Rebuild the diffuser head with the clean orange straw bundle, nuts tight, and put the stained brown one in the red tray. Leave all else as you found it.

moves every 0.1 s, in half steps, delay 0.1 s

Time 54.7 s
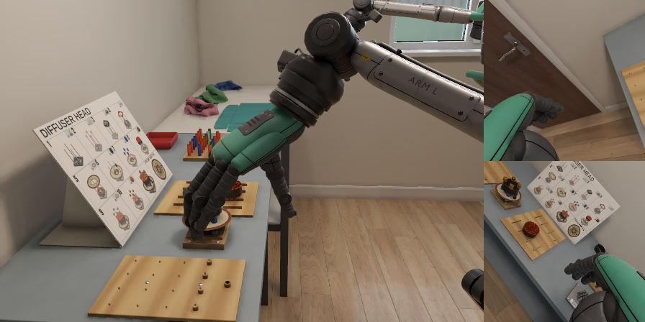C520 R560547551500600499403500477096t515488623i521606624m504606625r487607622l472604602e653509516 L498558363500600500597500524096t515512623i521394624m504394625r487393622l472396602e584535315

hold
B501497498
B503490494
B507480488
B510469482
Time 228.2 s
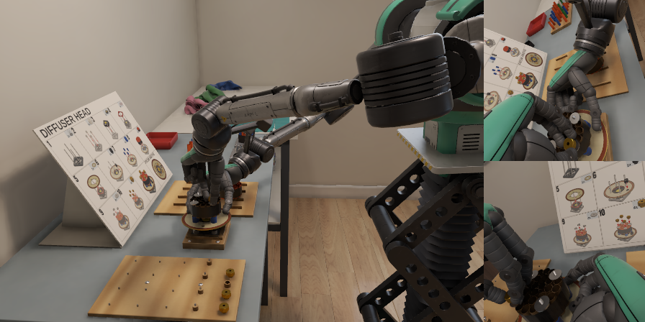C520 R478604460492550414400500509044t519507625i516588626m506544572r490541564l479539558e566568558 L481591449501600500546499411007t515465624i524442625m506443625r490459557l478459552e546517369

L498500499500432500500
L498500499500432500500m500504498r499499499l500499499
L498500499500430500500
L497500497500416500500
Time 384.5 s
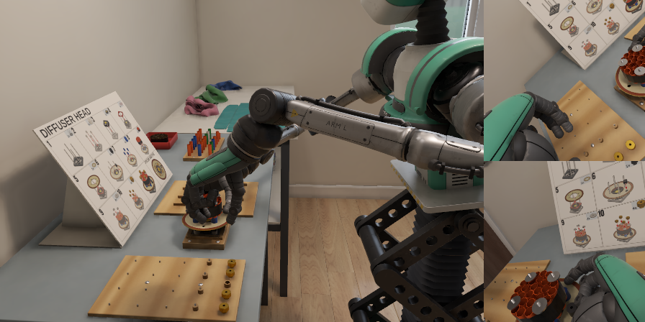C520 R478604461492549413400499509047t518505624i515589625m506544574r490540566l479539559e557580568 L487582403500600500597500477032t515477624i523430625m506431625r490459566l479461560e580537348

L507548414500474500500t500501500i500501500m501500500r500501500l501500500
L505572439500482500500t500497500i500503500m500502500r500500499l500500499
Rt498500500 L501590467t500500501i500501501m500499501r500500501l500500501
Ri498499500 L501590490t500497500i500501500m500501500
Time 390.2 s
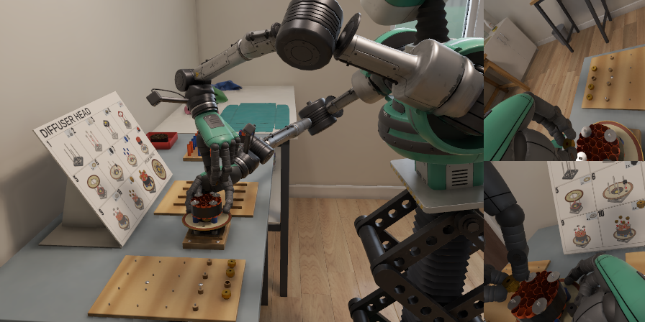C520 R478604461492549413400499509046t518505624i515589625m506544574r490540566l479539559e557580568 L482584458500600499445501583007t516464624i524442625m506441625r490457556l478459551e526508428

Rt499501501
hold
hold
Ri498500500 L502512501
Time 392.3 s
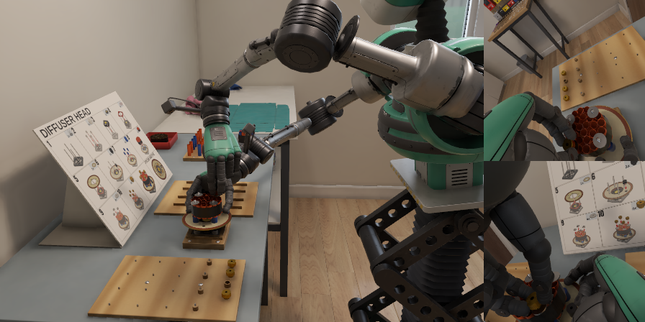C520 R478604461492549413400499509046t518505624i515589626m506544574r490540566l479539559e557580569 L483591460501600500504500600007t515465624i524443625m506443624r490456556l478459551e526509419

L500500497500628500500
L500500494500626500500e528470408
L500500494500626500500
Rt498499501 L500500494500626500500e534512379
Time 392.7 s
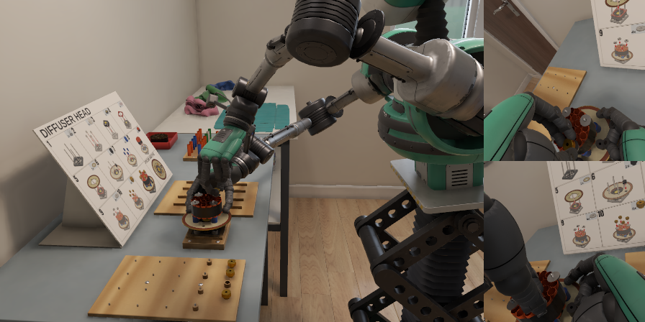C520 R478604461491549413400499509046t518505624i515589626m506544574r490540566l479539559e557579569 L483590460501600500580500559007t516465624i524443625m506443624r490456556l478459551e531504401

L501500496501626498500e536546368
L500500494503620500500
Rt498499500 L497500495502614501500
L497500495502600501500
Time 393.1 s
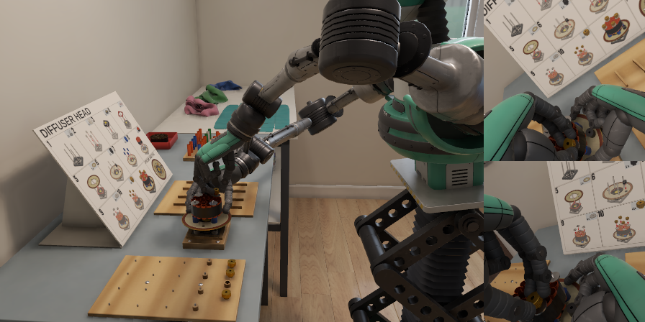C520 R478604461491549413400499509046t518505625i515589626m506544574r490540566l479539559e557579569 L483590460502600500599498487007t516464624i524442625m506442624r490456556l478459551e536511382

Ri499501499 L495500496502586501500
Rt498499499 L495500496503576503500
L494498498503574503500e502552476
L496500499503576500500t497488496i499506498e495582478
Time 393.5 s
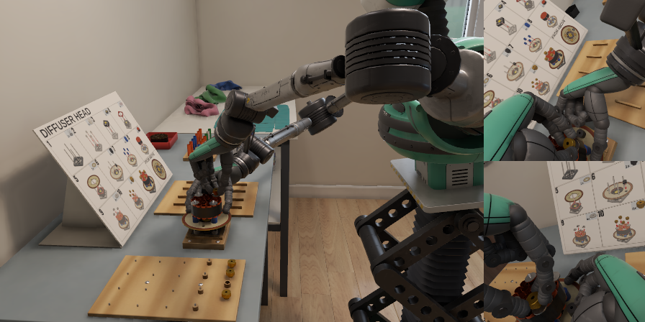C520 R478604461492549413400499509046t518505625i515589625m506544574r490540566l479539559e557579569 L483590459500600499567499426007t516464624i524442625m506442625r490456556l478459551e541518372

L496500499501578498500e486590491
Rt497498500 L496500499500582500500e479586509
L496500499500596500500
Ri498499500 L496500499501612498500
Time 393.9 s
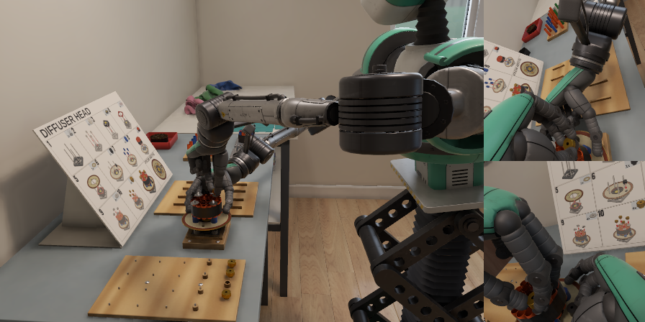C520 R478604461492549413400499509047t518505624i515590625m506544574r490540566l479539559e557580569 L483590459500600499517499401007t515464624i524442625m506442625r490456556l478459551e537535374

Rt498499500 L496500499501622498500
L497500500503626500500
L499500502501626498500e449500614
L499500502501618498500t499491497i499504499m500505498
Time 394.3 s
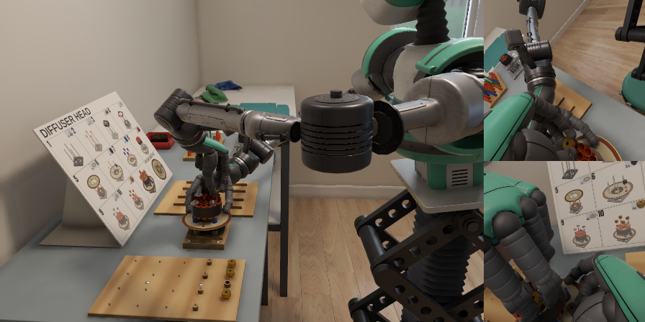C520 R478604461492549413400499509047t518504624i515589625m506544574r490540566l479539559e557580569 L483590459500600500436500423007t515464624i524442625m506441625r490456556l478459551e526539392

L499498502498576499500t500497499i500501500m500502500e477488577
Ri499499501 L500498500498532499500t501500500i500499500m500499500
Rt498500500 Lt500501500i500498500m500498500
Lt500501500i500498500m500498500
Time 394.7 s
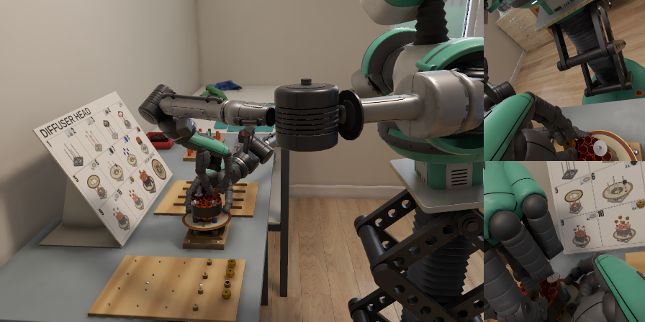C520 R478604461492549413400499509047t518504624i515589625m506544574r490540566l479539559e557579569 L482590459500600500409500458009t515465624i524442625m506441625r490456556l478459551e522538402

Rt498501500 Lt499502500i500497500m500498500
Lt500505500i500496500m500496500r500501501l500501501
Ri498500499 Li500496500m500495500r500501502l501502503
Lm500497500r500501505l500502505
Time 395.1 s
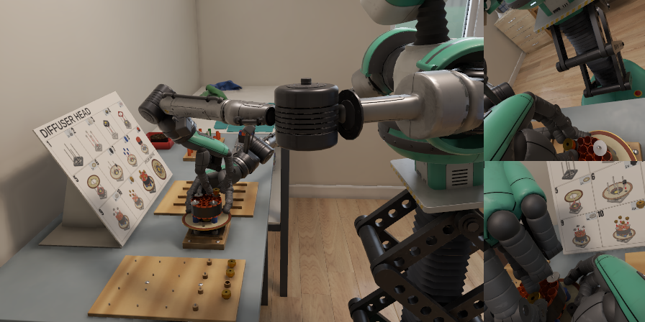C520 R478604461491549413400499509047t518504624i515589626m506544574r490540566l479539559e557580569 L483590459501600500409500459016t515469624i524438625m506437625r490457556l478459551e522538402

Lr500503505
Li499499500r500502506l500500502
Ll500499503
Ri498499500 Lr500500504
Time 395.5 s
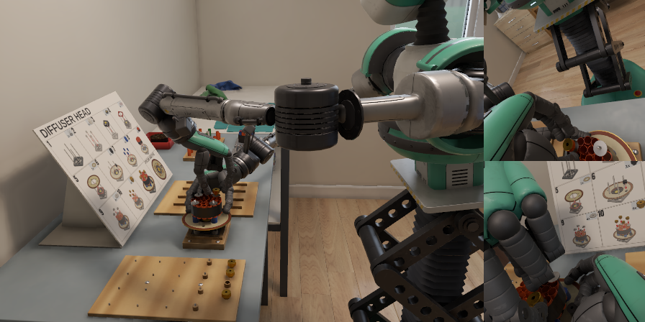C520 R478604461492549413400499509047t518504624i515589625m506544574r490540566l479539559e557579569 L483590459501600500409500459021t515471624i524436625m506435625r490460562l478461556e522538402

Rt498501500
Lr500500502l500500501
hold
L500502500500468500500l501500501
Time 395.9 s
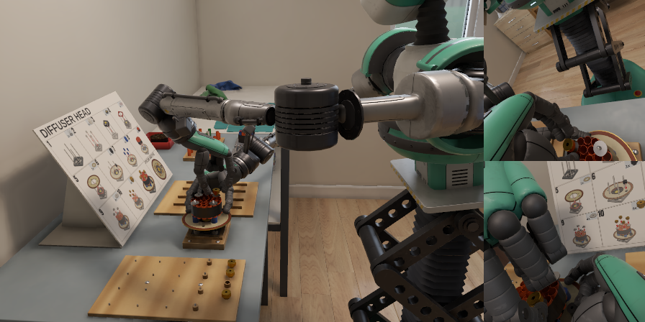C520 R478604461492549413400499509047t518504624i515589625m506544574r490540566l479539559e557579569 L483590459501600500409500459021t515471624i523435625m506435625r490460566l478460558e522538402

L500504500499422502500l501501501e523502423
Rt498502500 L500502497500388500500
L503498497502376501500e553490385
Ri498498500 L501498498502374501500
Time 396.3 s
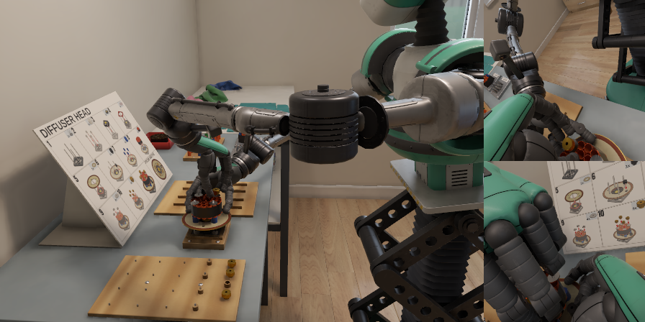C520 R478604461492549413400499509047t518505624i515589625m506544574r490540566l479539559e557580569 L483591459500600498455499411021t515471624i523435625m506435625r490460566l479461559e529537384

L502496501502376501500e558470413
L500498503503388500500e549460436
L500496503504404501500
L500498500502416501500
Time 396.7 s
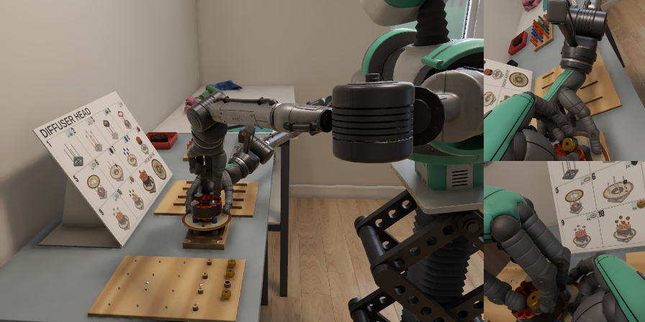C520 R478604461492549413400499509046t518505624i515589625m506544574r490540566l479539559e557580569 L483591459501600499533499405021t515471624i523435625m506435625r490460566l479461559e539530371

L500498500502420501500
L502500501500420500500
L500500503500418500500e495496506
L499500502500414500500
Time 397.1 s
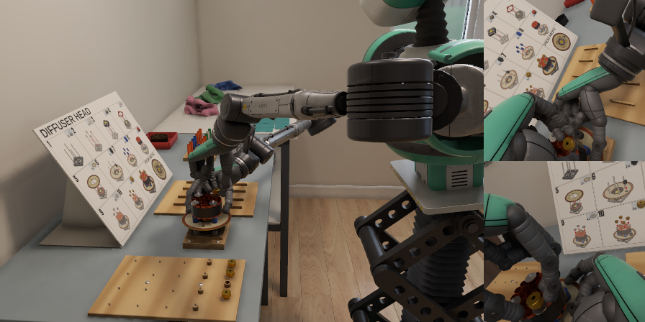C520 R478604461491549413400499509046t518505624i515589625m506544574r490540566l479539559e557580569 L483591459500600500579499438021t515471624i523435625m506435625r490460566l479461559e541526370

L497500500500402500500
L497500500498390499500e456486562
L496500502497380500500
L496500502497376500500e443488601
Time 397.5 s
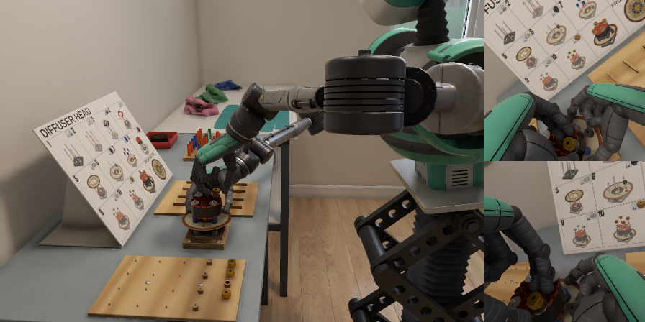C520 R478604461491549413400499509046t518505624i515589625m506544574r490540566l479539559e557580569 L483590459501600501600499498021t515471624i523435625m506435625r490460566l479461559e535526376

Rt498500500i499498500 L499502502497374500500
L500500500497374500500e457508607
L502502501497374497500e470484610
L503502500497374497500e483456616
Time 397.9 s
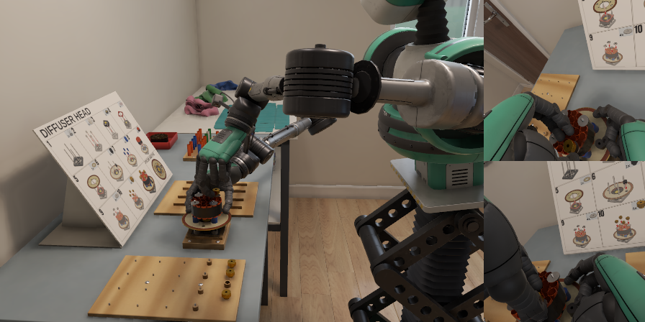C520 R478604461491549413400499509046t518505624i515589625m506544574r490540566l479539559e557579568 L483591459500600501565500576021t515471624i523435625m506435625r490460566l479461559e525525396

L500498500498372499500e495454605
L500498500500380500500t500496500i500502500m500503500
Rt498500499 L502498501500408500500t500495500i500504500m500505500e494514547
L503502500500436497500t500495500
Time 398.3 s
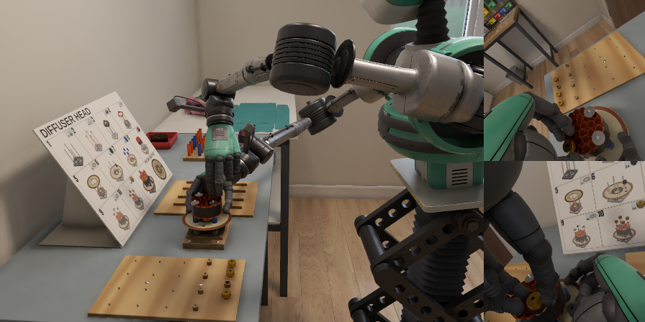C520 R478604461492549413400499509046t518505624i515589625m506544574r490540566l479539559e557579568 L483591460499600500485500599018t515470624i523436625m506436625r490460566l479461559e523519416

L503500500500450497500t500498500i500504500m500505500e509470539
Re498500499 L501502498498452499500t500498499i500499500m500501500e523434566
L498496499499454502500t501493498i500501499m500501499r500500499l500500499e528432579
L496496499502470501500t501488496i500503499m500503498r500500497l500500498e520462551
